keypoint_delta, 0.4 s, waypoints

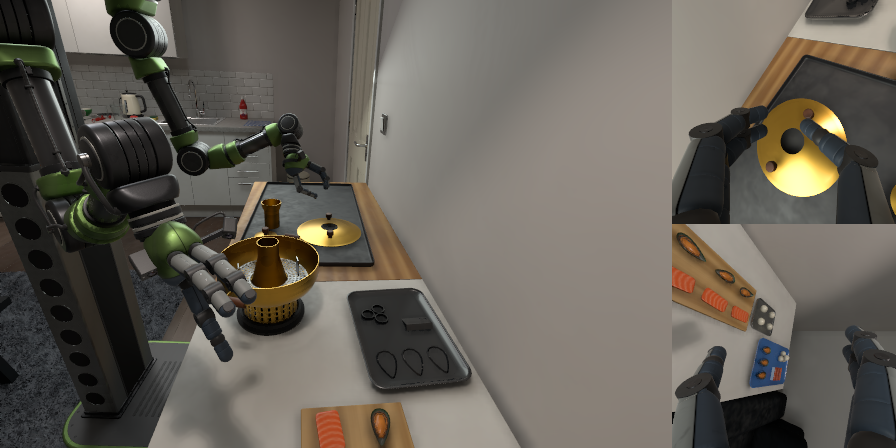R -109 262 280, 67 46 -58, 28 -88 -39, 126, tips 0 -75 146, 12 74 147, -12 74 147. L -41 363 1048, 69 66 -29, -69 48 -54, 35, tips 0 27 146, 12 -26 146, -12 -25 147. Camera 547, 2 42 91, 100 -4 0

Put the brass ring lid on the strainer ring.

R500500500i500500500m500500500 L535504577472497467456554510t500500500i500500500m500500500
